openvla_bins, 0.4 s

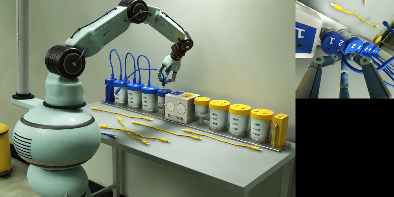R 82 -98 2133, -37 71 60, -60 -68 43, 8, tips 0 -16 144, 10 3 146, -9 3 145. Base. Camera 676, 0 -96 -27

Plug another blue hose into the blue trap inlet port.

127 133 136 128 128 128 33 128 128 128 128 128 128 128 128 128 128 128 128
